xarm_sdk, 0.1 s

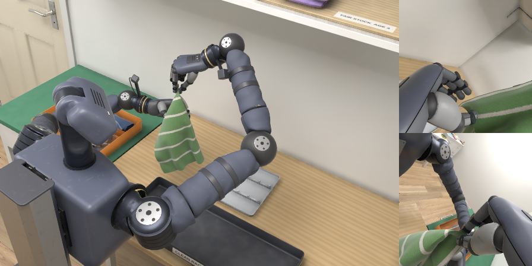R 450 12 438, -3 31 -95, -61 75 26, 0, tips 15 39 125, 16 53 126, 6 45 62, -10 43 56, -22 42 51. L 503 41 281, -36 -93 -4, -93 36 0, 26, tips 15 -26 124, 21 -68 125, 4 -67 126, -13 -68 122, -28 -70 109. Camera -444 -703 1183, 64 45 -62, 60 -80 5
right.set_servo_cartesian([449.9, 11.7, 437.7, 164.8, 9.5, -143.2])
right.set_gripper_position(0)
right.move_thumb(14.7, 38.9, 125.4)
right.move_index(16.5, 52.6, 125.9)
right.move_middle(6.2, 45.4, 62.4)
right.move_ring(-10.0, 42.8, 56.0)
right.move_little(-21.9, 41.9, 50.9)
left.set_servo_cartesian([502.9, 40.7, 280.7, 179.7, -87.8, -110.5])
left.set_gripper_position(234)
left.move_thumb(15.2, -26.1, 124.5)
left.move_index(20.9, -67.7, 125.3)
left.move_middle(4.2, -67.4, 125.5)
left.move_ring(-12.8, -67.7, 122.0)
left.move_little(-27.9, -70.3, 108.9)

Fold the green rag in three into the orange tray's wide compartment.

right.set_servo_cartesian([449.9, 11.7, 437.8, 164.8, 9.5, -143.2])
right.set_gripper_position(1)
right.move_thumb(19.0, 74.8, 107.0)
right.move_index(23.8, 17.9, 106.3)
right.move_middle(6.2, 44.6, 63.0)
right.move_ring(-10.1, 43.1, 55.8)
right.move_little(-21.5, 41.9, 50.9)
left.set_servo_cartesian([502.8, 40.7, 280.7, 179.7, -87.8, -110.6])
left.set_gripper_position(165)
left.move_thumb(15.2, -31.1, 124.5)
left.move_index(20.9, -62.7, 125.3)
left.move_middle(4.2, -62.5, 125.5)
left.move_ring(-12.7, -61.9, 122.0)
left.move_little(-27.9, -65.4, 108.9)
